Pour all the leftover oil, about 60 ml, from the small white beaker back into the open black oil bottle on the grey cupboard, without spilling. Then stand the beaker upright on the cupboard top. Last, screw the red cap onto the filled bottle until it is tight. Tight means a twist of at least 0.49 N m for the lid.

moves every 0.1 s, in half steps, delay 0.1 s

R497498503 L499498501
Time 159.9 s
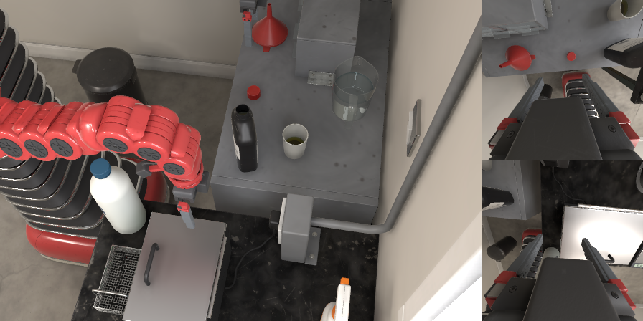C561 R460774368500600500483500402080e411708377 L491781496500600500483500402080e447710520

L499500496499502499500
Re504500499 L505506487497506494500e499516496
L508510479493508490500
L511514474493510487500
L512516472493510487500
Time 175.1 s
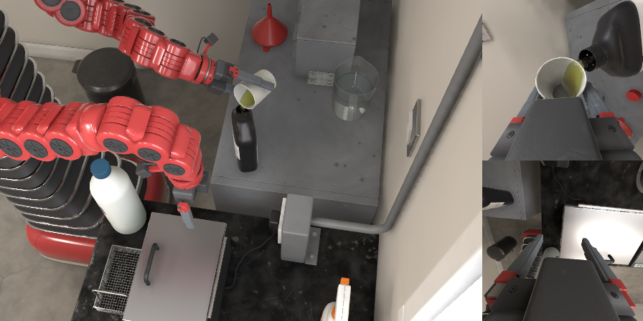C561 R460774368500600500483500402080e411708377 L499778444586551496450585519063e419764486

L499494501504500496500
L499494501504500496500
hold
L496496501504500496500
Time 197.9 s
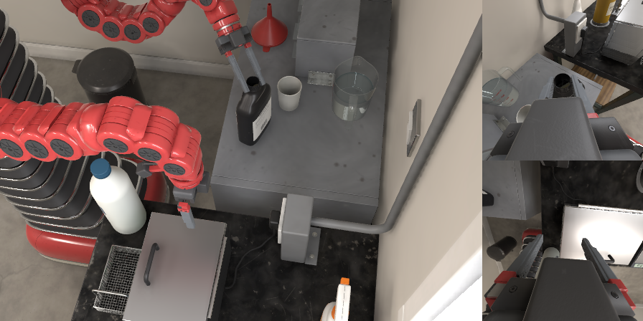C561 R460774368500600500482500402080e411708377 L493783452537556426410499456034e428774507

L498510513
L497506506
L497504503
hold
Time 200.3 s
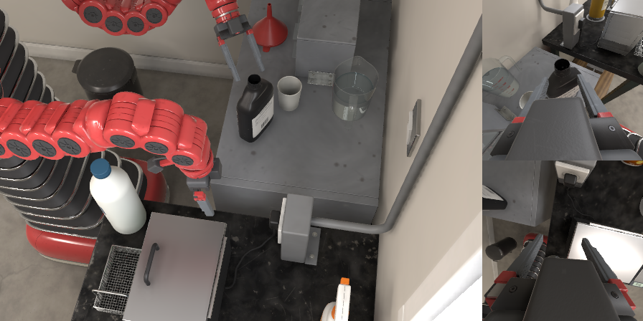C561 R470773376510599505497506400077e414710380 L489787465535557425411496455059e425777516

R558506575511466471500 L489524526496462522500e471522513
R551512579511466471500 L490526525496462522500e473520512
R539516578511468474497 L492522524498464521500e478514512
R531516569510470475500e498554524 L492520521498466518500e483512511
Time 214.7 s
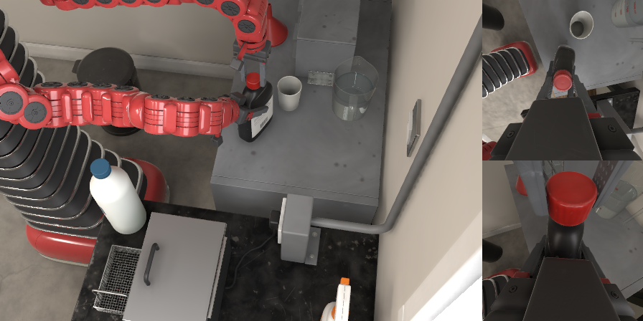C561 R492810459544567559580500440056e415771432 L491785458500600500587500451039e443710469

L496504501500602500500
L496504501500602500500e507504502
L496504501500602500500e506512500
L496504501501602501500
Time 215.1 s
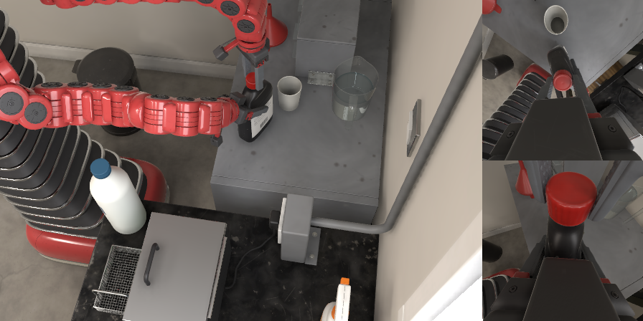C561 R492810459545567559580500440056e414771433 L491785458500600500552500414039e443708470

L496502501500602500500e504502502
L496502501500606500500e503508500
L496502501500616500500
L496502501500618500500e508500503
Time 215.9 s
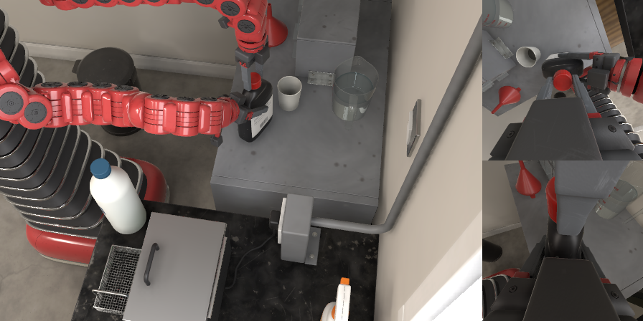C561 R492810459544567560580500440056e414770432 L491785458500600500434500425039e443710469

L496502501500602500500e503508500
L496502501500606500500
L496500501500608500500e503510500
L496500501500606500500e501516499
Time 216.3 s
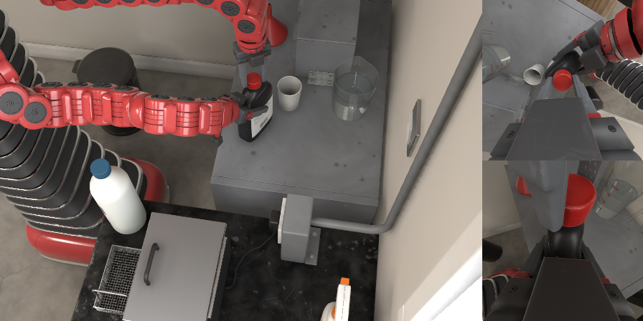C561 R492810459544567560580500440056e414771433 L491786458500600500402500482039e443709470

L496500501500602500500
L496500501500602500500
L496500501500608500500e507484505
L497500503500612500500e508500503
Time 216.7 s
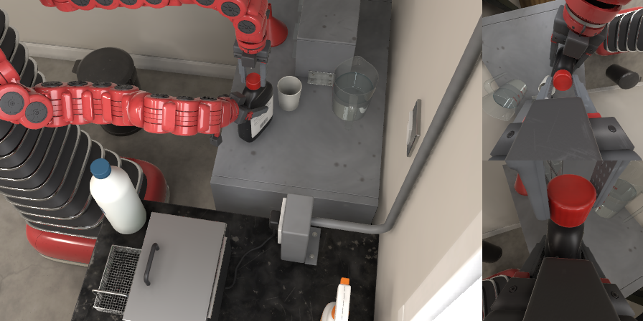C561 R492810459546567558579500438056e414771434 L491786458500600500408500539039e443709469

Re509498483 L497500503500606500500e504524499
L497500503500588500500
L496500501500558500500
hold
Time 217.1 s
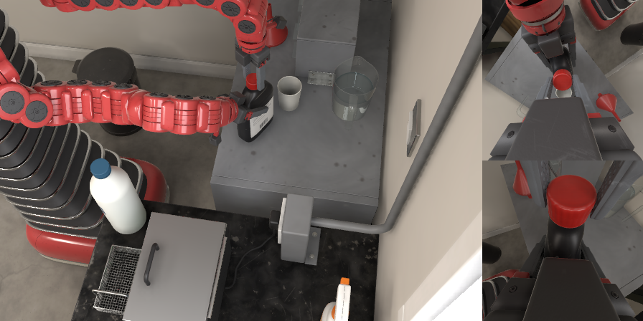C561 R492810459546567558578500438056e414771435 L492786458500600500441500581039e443712469

hold
hold
hold
R498498504501494501519 L493500501500506500521
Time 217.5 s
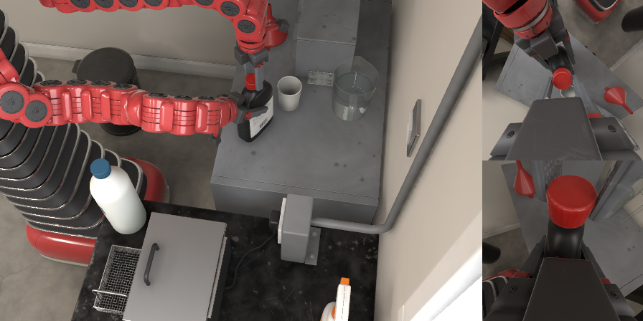C561 R492810459546567558578499438056e414771435 L492786458500600500447500585039e443712469

hold
hold
L497498500500504500500
R497496500
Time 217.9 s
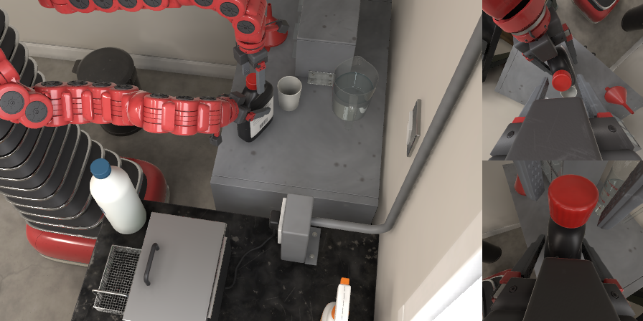C561 R492810459545567559580500439075e414771433 L491786458500600500448500586060e442712469

R492494494 L497488503
R485492484 L497478506
R470488465 L504460516499500496500
R457484444 L510446529496500490500e491488514
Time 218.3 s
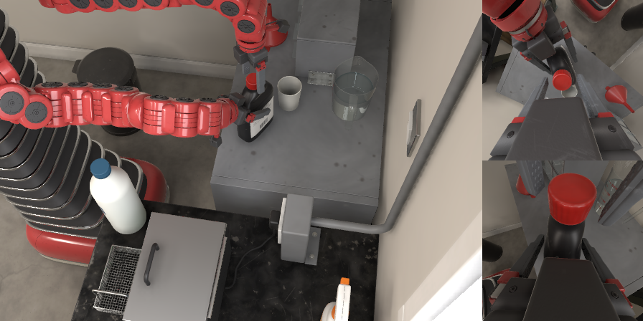C561 R491810457545567560580500440075e413771432 L491784458500600500449500586060e442711469

R441482430 L521438549494500484500e485494525
R437480420 L526440566492500477500
R443484433 L524450568494500479500
R458488449e490484480 L520464555495500483500
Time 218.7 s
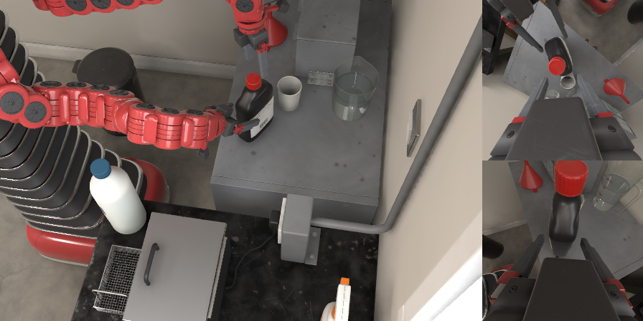C561 R483807447545567559580500440075e410772430 L494775465508600497449507586060e439710472

R474490469e498474491 L511478533498500489500
hold
hold
hold
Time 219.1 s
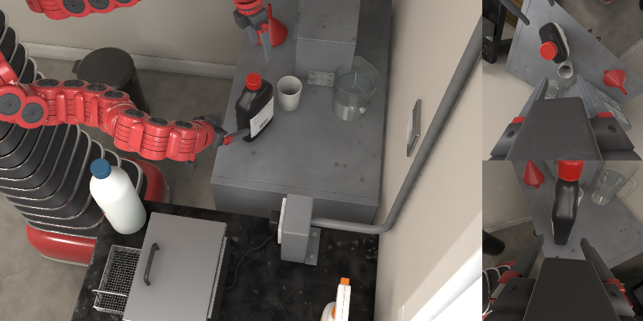C561 R478806440545567560580500440075e409769428 L497771472516598494450513586060e437711476

L499498501
hold
R499498501
hold
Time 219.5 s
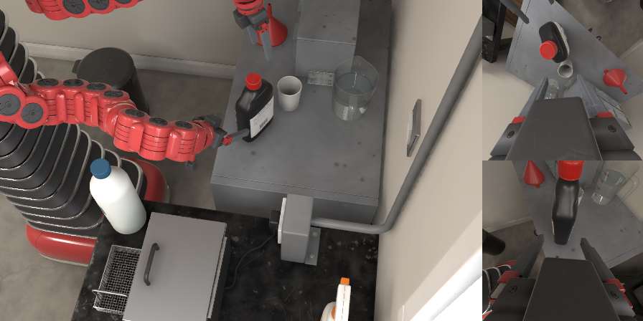C561 R478806440544567560580500440075e409769428 L497771472517598495450513586060e437711476

R499498501
hold
hold
hold
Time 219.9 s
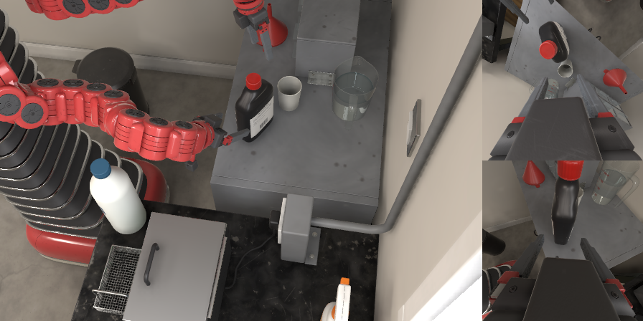C561 R478806440544567560580500440075e409769428 L497771472517598495450513586060e437711476

hold
hold
hold
hold
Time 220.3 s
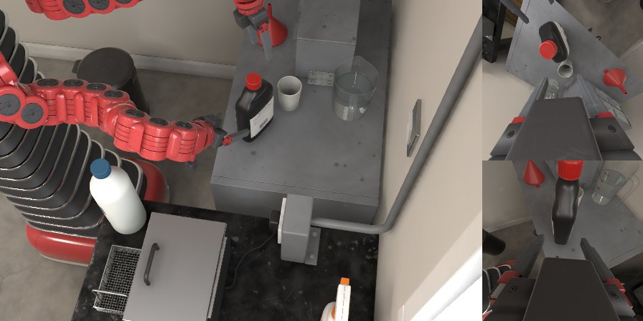C561 R478806440544567560580500440075e409769428 L497771472517598495450513586060e437711476

hold
hold
hold
hold
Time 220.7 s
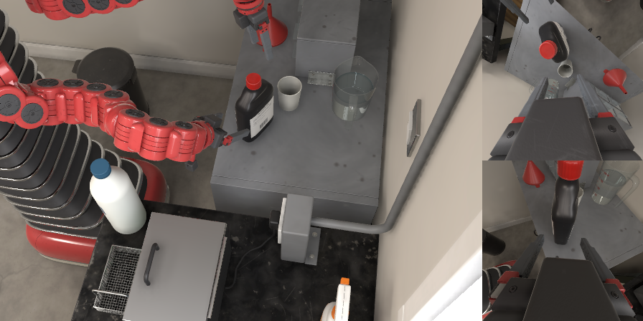C561 R478806440544567560580500440075e409769428 L497771472517598495450513586060e437711476

done
